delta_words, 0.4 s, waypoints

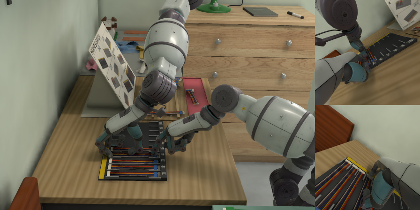R -99 689 1096, -1 100 0, -99 -1 -10, 31, tips 25 26 134, 23 100 137, 8 54 93. L 83 683 1076, -7 100 1, 100 7 2, 0, tips 44 -96 117, 40 -135 150, 7 -50 81. Base. Camera 697, 1 42 91, 100 -3 0

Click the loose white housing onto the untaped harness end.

R right 10 down 6 near 1 tipright 1 close 14t499500500i502482497m500500500 L right 6 down 16 near 2 tipnear 1 tipright 5t500500500i497522506m500500500 B500500500
